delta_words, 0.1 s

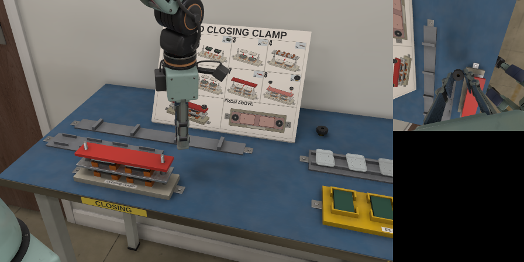R -35 436 661, -1 99 10, 14 10 -98, 31. Base. Camera 549, 0 54 84, 100 0 0

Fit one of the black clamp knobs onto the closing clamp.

R left 9 up 10 near 14 tipaway 2 ccw 16 tipleft 1 close 10 B500500500
